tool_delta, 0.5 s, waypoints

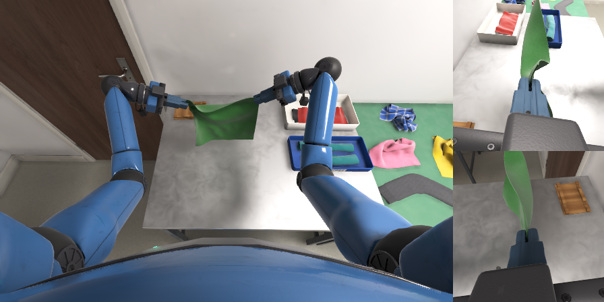R 111 525 509, -81 58 7, -1 -14 99, 2. L -151 546 506, 91 41 7, 1 14 -99, 2. Base. Head 0 60. Camera 841, 0 87 50, 100 0 0

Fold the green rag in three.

R501501499500500500498 L500499500500500500498 B500500500
